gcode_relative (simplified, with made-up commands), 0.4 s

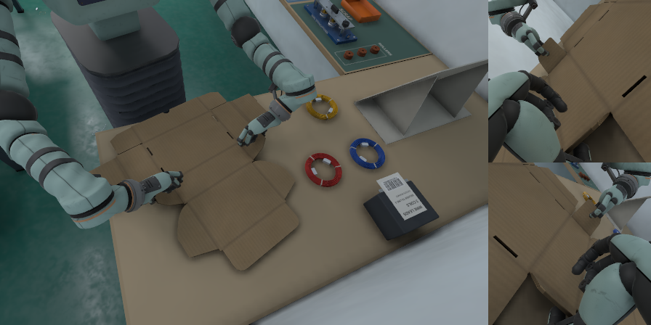R 581 -147 35, 0 21 -98, 0 98 21, 26, tips 13 13 91, 13 66 91, 5 37 63. L 580 113 36, 0 -21 -98, 0 98 -21, 25, tips 13 -13 90, 13 -66 92, 5 -36 63. Base. Camera 855 -199 628, -34 38 -86, 61 79 10

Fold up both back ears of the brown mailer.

T1 G91 G1 X0.0 Y49.0 Z10.8 A3.4 B0.1 C0.0 S25.1
T2 G91 G1 X-0.1 Y-49.2 Z10.9 A-3.3 B-0.2 C0.0 S25.0
